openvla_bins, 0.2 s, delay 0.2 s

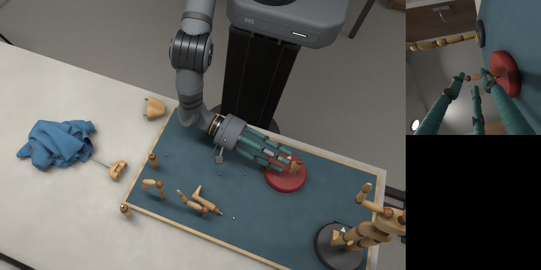R 226 72 863, 87 46 -15, -33 79 52, 44. Base. Camera 891, 1 -49 -87

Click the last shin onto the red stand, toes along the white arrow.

99 135 118 141 101 148 42 128 128 128
